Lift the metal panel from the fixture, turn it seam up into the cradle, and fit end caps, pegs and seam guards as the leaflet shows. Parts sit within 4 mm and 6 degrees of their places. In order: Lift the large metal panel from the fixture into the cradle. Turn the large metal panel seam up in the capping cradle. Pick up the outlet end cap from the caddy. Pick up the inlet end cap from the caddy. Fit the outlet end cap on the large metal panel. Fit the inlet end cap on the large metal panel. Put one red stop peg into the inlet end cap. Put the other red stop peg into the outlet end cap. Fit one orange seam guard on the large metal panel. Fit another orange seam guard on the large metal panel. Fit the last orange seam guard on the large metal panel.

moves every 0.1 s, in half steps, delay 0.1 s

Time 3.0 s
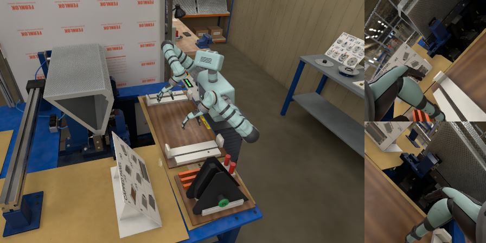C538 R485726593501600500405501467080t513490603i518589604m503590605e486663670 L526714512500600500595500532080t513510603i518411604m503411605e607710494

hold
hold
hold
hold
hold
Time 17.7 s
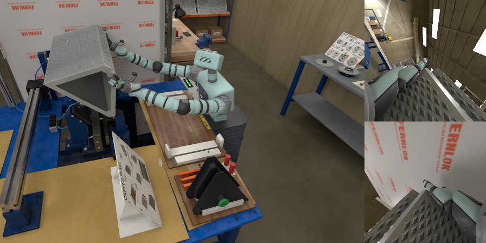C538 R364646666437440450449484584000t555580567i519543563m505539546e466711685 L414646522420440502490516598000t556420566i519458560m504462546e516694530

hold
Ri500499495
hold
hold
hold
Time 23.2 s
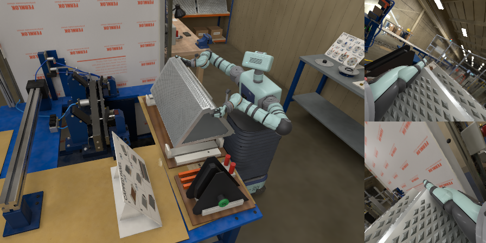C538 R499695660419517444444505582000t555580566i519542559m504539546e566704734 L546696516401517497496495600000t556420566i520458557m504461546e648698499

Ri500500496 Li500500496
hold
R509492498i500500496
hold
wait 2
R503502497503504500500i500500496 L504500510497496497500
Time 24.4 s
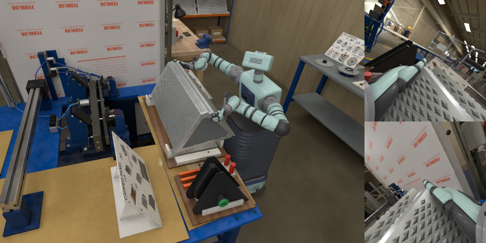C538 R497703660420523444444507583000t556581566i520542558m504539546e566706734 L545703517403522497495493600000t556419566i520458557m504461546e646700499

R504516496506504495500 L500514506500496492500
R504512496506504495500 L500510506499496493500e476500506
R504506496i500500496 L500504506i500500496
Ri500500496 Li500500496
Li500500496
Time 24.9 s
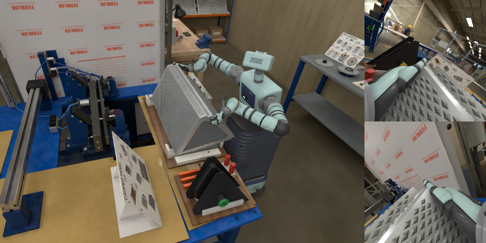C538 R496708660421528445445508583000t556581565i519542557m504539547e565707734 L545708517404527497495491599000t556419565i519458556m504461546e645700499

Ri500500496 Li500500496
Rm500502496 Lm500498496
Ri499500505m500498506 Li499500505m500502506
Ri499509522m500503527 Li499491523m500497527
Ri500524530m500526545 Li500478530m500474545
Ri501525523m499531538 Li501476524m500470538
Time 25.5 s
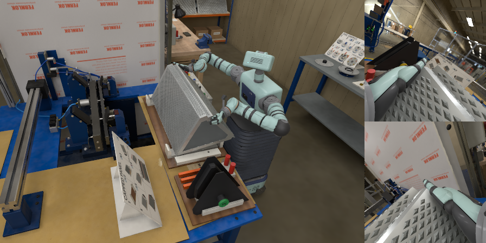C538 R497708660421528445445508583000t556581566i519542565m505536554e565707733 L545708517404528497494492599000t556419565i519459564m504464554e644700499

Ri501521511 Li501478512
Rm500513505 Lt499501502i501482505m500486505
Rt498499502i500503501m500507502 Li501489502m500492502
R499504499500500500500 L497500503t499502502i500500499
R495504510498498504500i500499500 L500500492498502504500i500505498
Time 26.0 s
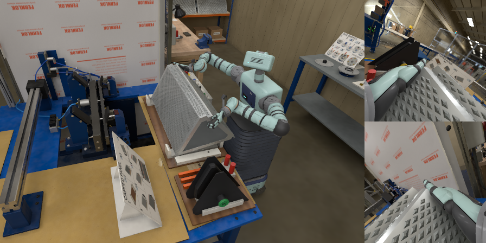C538 R497708660421529446446508584000t555581566i519569589m504568593e565707733 L545708517404528496494492599000t554419566i520427590m504432593e644700499

R492504521497496508500 L507500478497504508500t500502502i500506499
R493504531494494511500 L513500472497506511500
R498500534494492514500 L520498471498508515500
R505496538494490517500 L528496472496508520500t500499499
R509498543492490518500t500501499 L532498470495508521500
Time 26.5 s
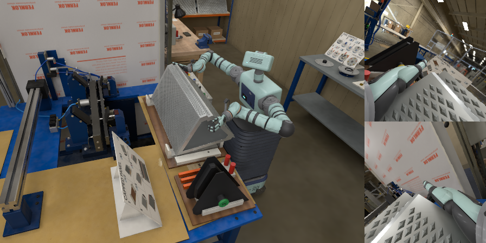C538 R494709666422520441441506581000t553580568i519568589m504570594e572706739 L547709511402520500499493600000t554421568i520433588m504430593e653700498

R507498537494492517500t501501499 L528498474495508518500
R505500526495494513500 L519500482495508513500
R501500513497496506500 L509500492
L503498497
R501498501
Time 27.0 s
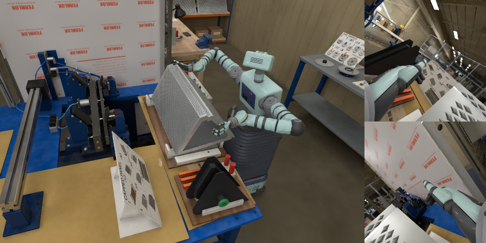C538 R495709674424507435435502576000t554581567i519568589m504570594e582702746 L553709505400507507506497600000t554420567i520433588m504430593e664699498

hold
hold
hold
hold
L503496503
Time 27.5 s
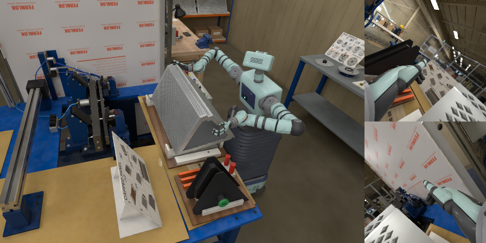C538 R495709674424507435435503576000t554581567i519568589m504570594e582701746 L553709505400507506506497600000t554420567i520433588m504430593e664698498

hold
R503496503
hold
hold
R503498500 L501498499
R503500500
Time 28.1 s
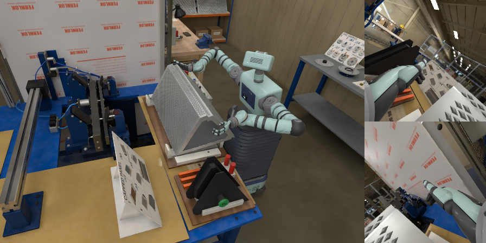C538 R495709674424507435435503576000t554581567i519568589m504570594e582701746 L553709506400507506506497600000t554420567i520433588m504430593e664698498

Re494500500 L501500501e494494500
R501498501e493496498 Le493490498
Re493494498 Le493488498
Re493494498 Le494486500
Re494492497 Le492486500
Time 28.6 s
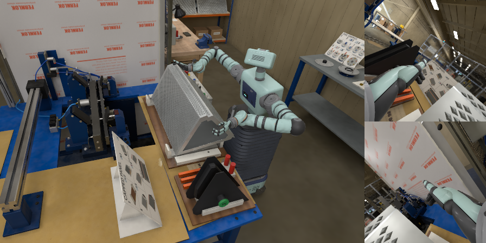C538 R495709674424507435435503576000t554581567i519568589m504570594e582700746 L553709506400506506506497600000t553420567i520433588m504430593e664696498

R500500500e494490497 Le492484500
Re494490497 Le492482500
Re496490496 Le492482500
Re496488496 Le490480501
Re496488496 Le492482500
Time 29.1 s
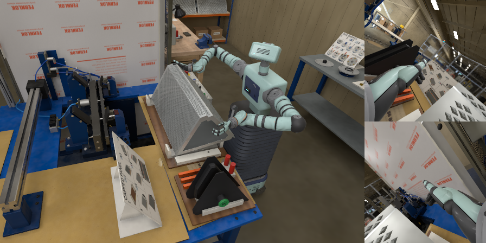C538 R495709674424507435435503576000t554581567i519568589m504570594e581696746 L552709505400506507506497600000t553420567i520433588m504430593e662691498

Re497490494 Le493488501
Re499488496 Le493484501
Re499488496 L503498500e493484504
Re499492496 Le494486503
R503496500e500490494 Le494488503
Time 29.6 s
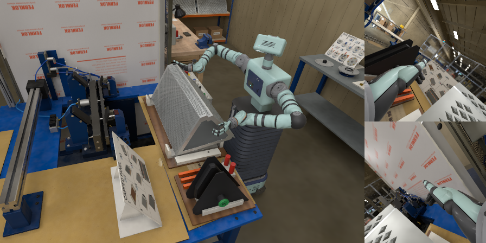C538 R495709674424507435435503576000t554581567i519568589m504570594e581693745 L553709505400507506506497600000t553420567i520433588m504430593e661686499

Re500488494 L503496500e493484504
R503496500e500486494 Le493482504
Re500488494 Le493486504
R501496501e500490494 Le494490503
Re499494496 L501496501e494492503
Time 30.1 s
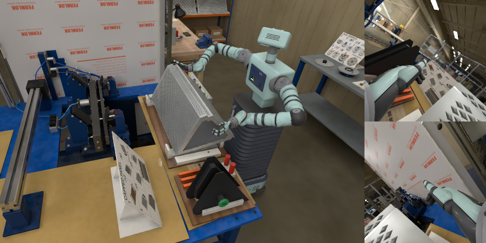C538 R495709674424507435435503576000t554581567i519568589m504570594e581689743 L553709505400507506506498600000t553420567i520433588m504430593e660682499

Re500496497 Le497496503
hold
hold
hold
hold
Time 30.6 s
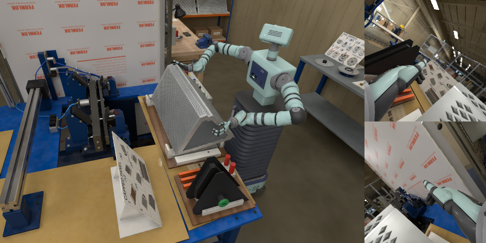C538 R495709674424507435435503576000t554581567i519568589m504570594e582688743 L553709505400507506506497600000t553420567i520433588m504430593e659681500

R503494500
hold
R507500505499496501500 L510500502501504501500
R519514512499488501500 L522514504501512501500
R532528520500480500500 L537528504501520501500
R543538526497470500500 L548540505501528501500
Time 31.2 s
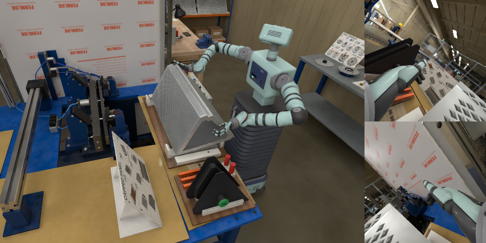C538 R497711675427506432432503573000t554581567i519568589m504570594e583687745 L554711506401506511510497599000t553420567i520433588m504430593e662680500

R550546528497464500500 L556548508503534500500
R553552528499464499500 L556552511503538500500
R554554524497462497500 L555554515503538500500
R553556517497462497500 L553556522503538500500
R555556512499462499500 L550554525503538500500
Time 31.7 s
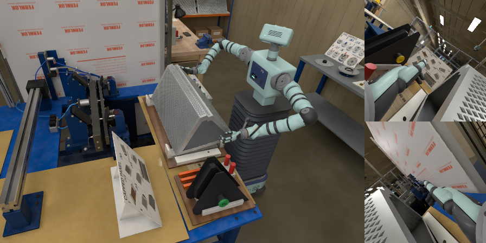C538 R511725681452505412412505548000t554581567i519568589m504570594e594684753 L569725510409505541541495591000t553420567i520433588m504429593e674680499

R555552507497464500500 L547552528503536500500
R549544504497468500500 L541546527503532500500
R540532502499474499500 L532534523503524500500
R525520501499484499500 L521520514503516500500
R513508502 L510506508500508500500
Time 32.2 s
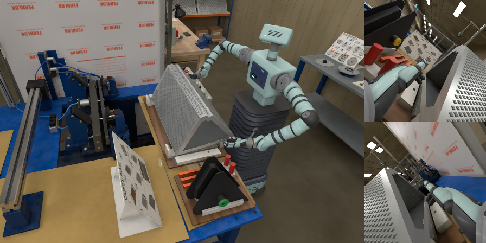C538 R525738682481504402402507519000t554581567i519568589m504570594e598688754 L581738517425504566566493575000t553420567i520433588m504429593e677684499

R504498502500498500500
hold
hold
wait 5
R500498500 L500498500
hold
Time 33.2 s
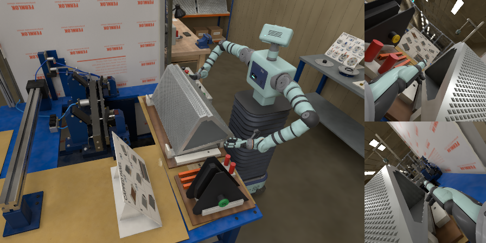C538 R526739682484504401402507516000t554581567i519568589m504570594e598688754 L582739518428504569568492572000t553420567i520433588m504429593e677684499

hold
hold
R509496483 L496496517
R516496464 L493496534
R520498454 L491498543e486508499
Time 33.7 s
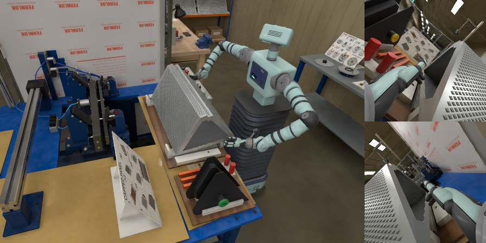C538 R527739680484504401402507516000t554581567i519568589m504570594e597689754 L581739521428504569569492572000t553420567i520433588m504429593e677685499

R522500450e490514492 L489498548
R518498457 L490498542
R514496465500500500500 L490496534
R513496472 L494496529
R511496476 L496496525
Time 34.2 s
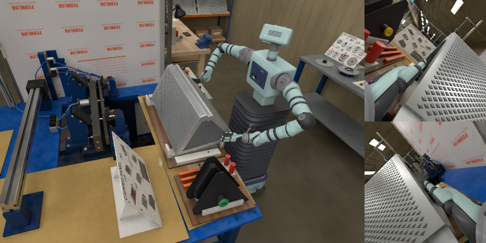C538 R531740668484504401402507517000t554581567i519568589m504570594e596693753 L577740532427504569568493573000t553420567i520433588m504429593e673688500

R509496486 L498498515
hold
Ri499489494m500488493 Lt501502502i499511494m500512493
hold
Ri500490494m500489493 Li499510493m500511493
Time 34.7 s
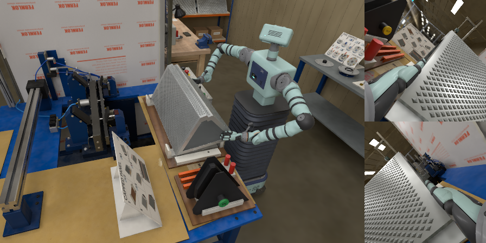C538 R532740666484503401402508516000t554583565i519562585m504564590e595694752 L577740534427503569568492573000t553418565i519439585m504436590e673689500

Ri500491493m500491492 Li500508492m500510492
Ri500492492m500492491 Li500507492m500509491
Ri500493492m500493491 Li500507492m500508491
Ri500495491m500494491 Li500505492m500506491
Ri500495491m500494490 Li500505491m500505490
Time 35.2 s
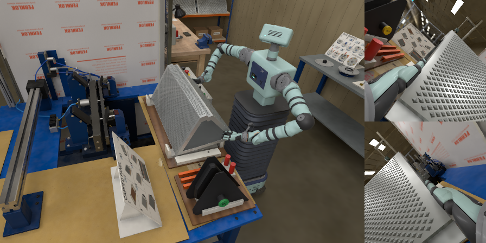C538 R532740666484503401402508516000t554583565i519549574m504550577e595694752 L577740534427503569568492573000t553418565i519451573m504451576e673689500

Ri500495491m500494490 Li500505491m500505490
Ri500495491m500494490 Li500505491m500505490
Ri500496491m501495490 Li500504491m500505490
Ri500501500m501500500 Li500500499m500500499
Ri500500499m500500499 Li500500499m500500499
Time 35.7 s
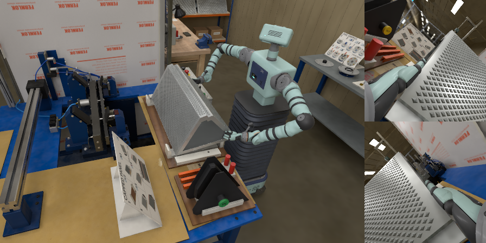C538 R532740666484503401402508516000t554583565i519542559m504541561e595694752 L577740534427503569568492572000t553418564i519458559m504459561e673689500

Ri500500499m500500499 Li500500498m500500498
Ri500500498 Lm500500497
Ri500500497m500500497 Li500500497m500500496
Ri500500497m500500496 Li500500497m500500497
Ri500500496m500500495 Li500500496m500500496
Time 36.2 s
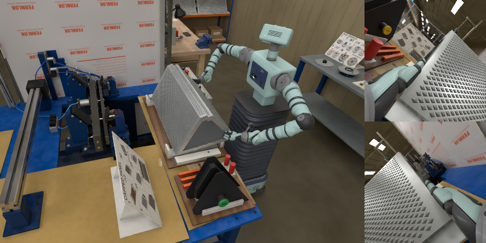C538 R532740666484503401402508516000t554583565i519542558m505542560e595694752 L577740534427503569568492573000t553418564i519458557m504458558e672689500

Ri500500496m500500496 Lm500500496
Rm500500496 Li500500496m500500496
R503498497503500500500i501500496m500501496 Lm500499496
Rm500501496 Li500500496m500499496
Ri500500496m500501496 Lm500499496
R503488497503500503500m500501496 L501488504496500501500m500499496
R504474499501500507500i500500496m500501496 L503472503494500505500i501500496m500499496
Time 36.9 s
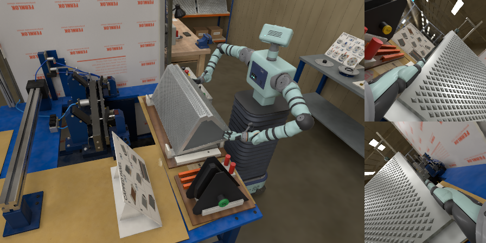C538 R532740666484503401402508516000t554583564i519541555m505541555e595694752 L577740534427502569568492573000t554418564i519459555m504459555e672689500

R506456497498500513500m500501496 L501452501492500510500m500499496
R507440499498500518500m500501496 L503436503489500515500m500499496
R506428500498498521500i500501496m500501496 L506430503488502516500i500499496m500499496
R506426500498498521500i500501496m500502496 L504426502486502518500m500498496
R504426499498500524500m500502495 L504426502486500521500i500499496m500498495
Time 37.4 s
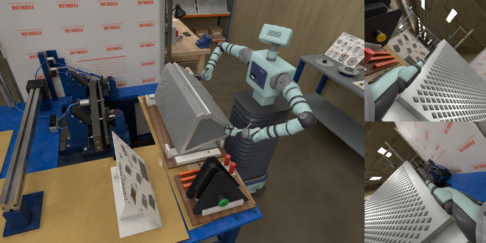C538 R532728666483497401401499517000t552584564i519540554m505538553e596690753 L577728534427496568568500573000t551417564i520461554m504462553e675685499

R504426499498500524500i500501496 L503428500486500521500
R506428500499498523500m499503495 L503430500486500518500m500497495
R504432502500498521500m499503495 L504434502488500516500i499498496
R504432502501500518500i499501496 L507436502489500515500m500496495
R506434500501500516500m500503495 L506438500488502514500i499498496
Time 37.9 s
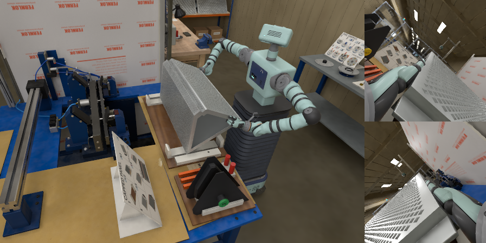C538 R532710665484489402403485517000t550585564i520539552m505536550e598683755 L577710534428489568567515573000t552417564i520462553m505464551e678678499

R507446502502498514500i500501498m500503498 L506446500488502511500t501502502i500499498m499497498
R508454503504498516500i499502509m500503511 L508454500490500509500t501502503i499497509m499497510
R508458503504500513500i499509521m499511525 L510460502490500509500i499490520m499489521
R510464502504500510500t503497502i499512522m499513526 L511464503i499487521m500488524
R511468501502500509500t502497502i500512515m499513516 L511468506494500505500t502502502i500488516m502488517
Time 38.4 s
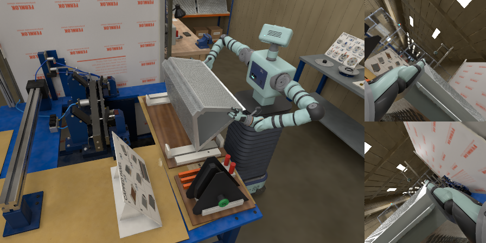C538 R533697666485485402404477518000t553582565i519539560m506538561e599676755 L577697533429485569565523572000t552418565i519461561m503461561e680672500

R513470502501500507500t500498503i500510510m499508508 L511470506494500505500t502503503i500490510m501495509
R513470502501500507500i500512507m500504504 L510470505494498505500i500490507m500495506
R510470502501500507500t501497503m500502503 L507470505494498505500i501491505
R504472499501500507500t500497503i501508502 L504472504494500505500t503503503i501494502
R500472497i501503501 L500474503496500504500t503503503
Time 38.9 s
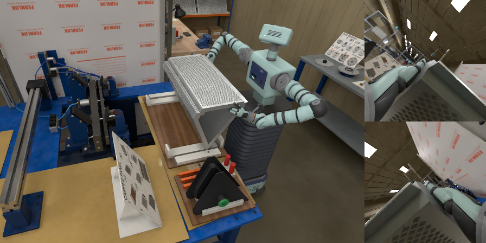C538 R534690667486484402405473518000t552582566i518555579m504552580e600671756 L579690534430484569564527572000t553419566i518446580m504448580e683668501

R499474496503502506500t502497502i502503501m500499499 L496474501t501502501i501500500m500501499
R497476494t503498501i501499499 L494476503497498503500t500501501i501502499
R497478494i501498498m500498498 L494480503i501503498m500502498
R497480494m500498498 L493480501t501501501i501503498m500502497
R499484496i501497498m500498497 L496484501i500503497m500502497
